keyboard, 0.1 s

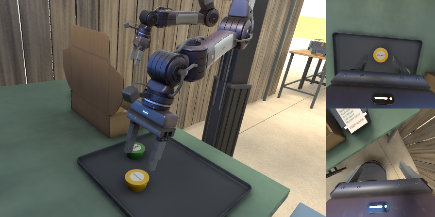R -114 257 1191, -24 97 -8, -32 0 95, 110. L -17 318 465, -19 97 -18, -70 -1 72, 72. Base. Camera 408, 4 39 92, 99 -11 0

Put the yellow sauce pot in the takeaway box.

L> f1 z3
